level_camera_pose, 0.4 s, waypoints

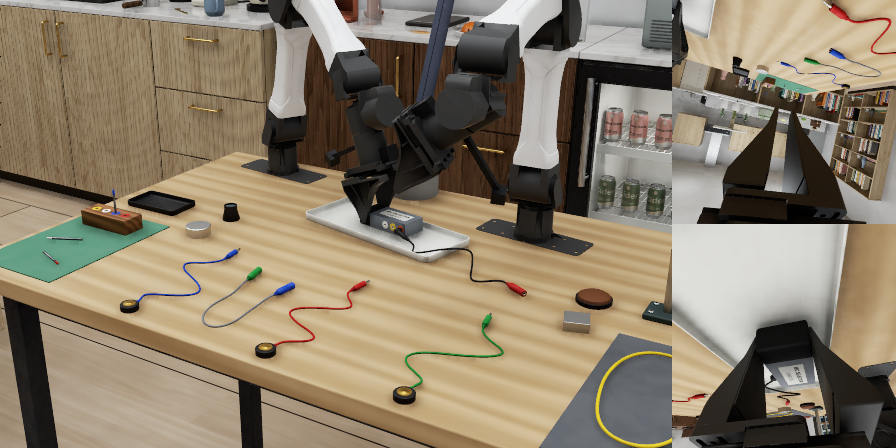R 61 576 1520, 26 93 -26, 72 -1 70, 48. L 96 436 1266, -75 57 33, -36 6 -93, 13. Camera 597, 0 37 93, 100 1 0
R515644630526593474572499570048 L524609566425557533464506407013

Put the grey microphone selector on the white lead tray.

R516645630526593473572500570064
